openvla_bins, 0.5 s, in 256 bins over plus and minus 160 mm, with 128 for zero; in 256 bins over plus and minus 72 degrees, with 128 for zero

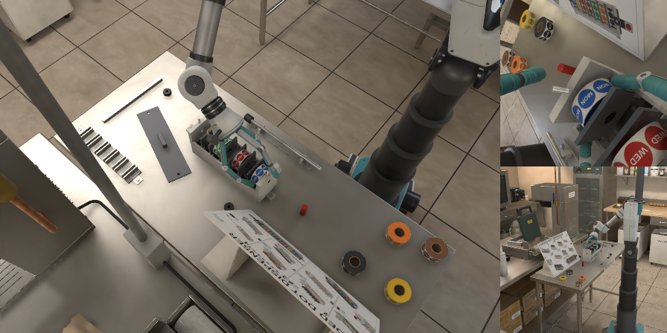R 37 21 1017, 58 75 31, -49 1 87, 75, tips 0 -54 199, 32 22 198, -33 22 198. Base. Camera 998, 1 -48 -88

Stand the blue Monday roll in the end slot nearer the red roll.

129 127 125 128 128 128 122 128 130 128 139 132 130 116 132 130 128 128 128
